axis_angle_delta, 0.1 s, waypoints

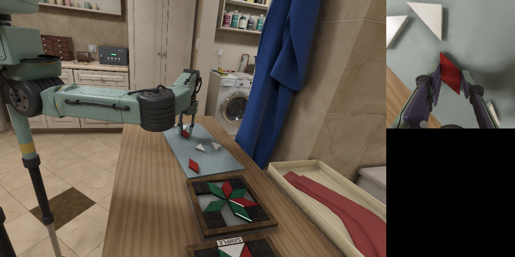R 722 133 38, 0 1 -100, 89 -46 0, 33. Base. Camera 468 -664 422, 31 86 -40, 95 -30 10

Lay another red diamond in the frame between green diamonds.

position: -0.3 -4.0 3.3; rotation: 0.00 0.00 1.00 8.5; gripper: 2.6
